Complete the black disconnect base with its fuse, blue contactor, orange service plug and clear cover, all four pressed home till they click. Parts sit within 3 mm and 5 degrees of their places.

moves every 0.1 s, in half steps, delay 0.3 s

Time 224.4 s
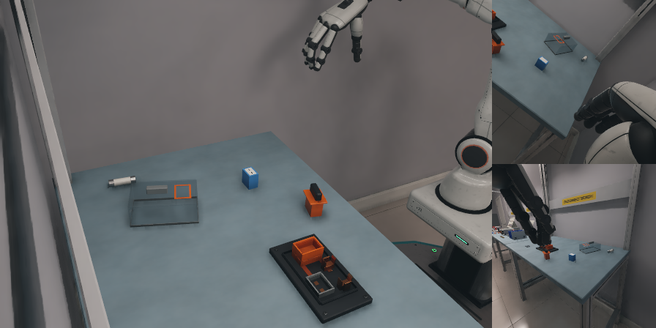C533 R577618582500600500413500451136t521485675i530648677m506649678r482650673l460647646e678574534

hold
Ri499500500m500497500
Ri497500500m500473498r500485502l500497502
Ri494500500m501438479r501441491l502469509
Ri493500499m502425446r502417458l509424494
Rm503448440r503433425l510415454
Rm502479459r502471437l506449436
Rm501496485l501488453
Rm500499491r501500493l500502483
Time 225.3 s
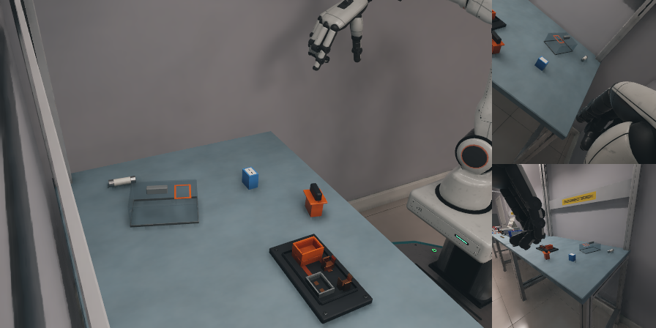C533 R577618582500600500413500451109t521484675i524647677m507582652r483586659l464605654e678574534

Rr501500497l501500495
Rl501500497 B503498500
Rl501500497 B511493500
R497500499 B523487499
Rl500501498 B534481499
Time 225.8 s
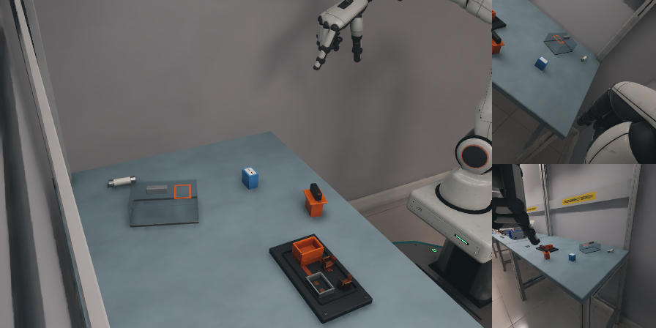C533 R577618582500600500413500451097t521484675i522643678m509562607r486557596l469555589e678574534

B542475499
B548471498
B552469498
B553469499
B553469499
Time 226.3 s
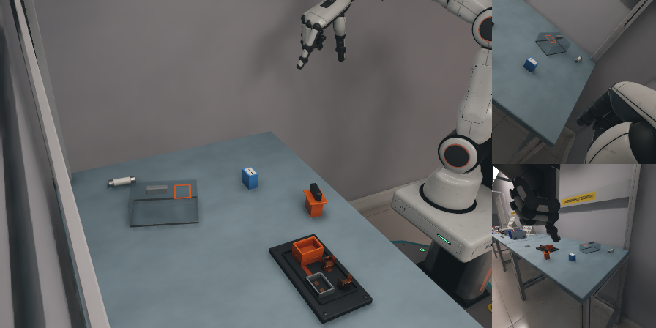C533 R562617583500600500412500452097t521484675i522643678m509562606r486557594l470555585e662574534

B548472498
B542476498
B533481499
B524486500
B513492500
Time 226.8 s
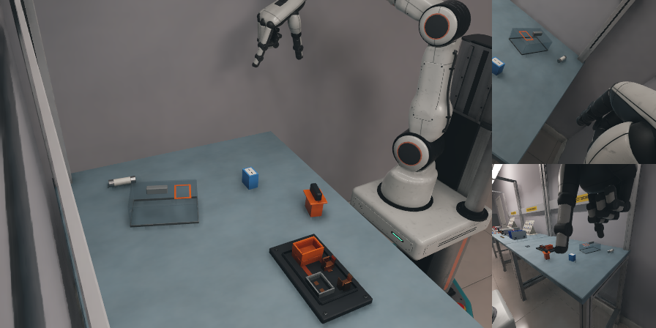C533 R528618585500600500412500452097t521484675i522643678m509562606r486557594l470556585e629574536

hold
hold
hold
hold
hold
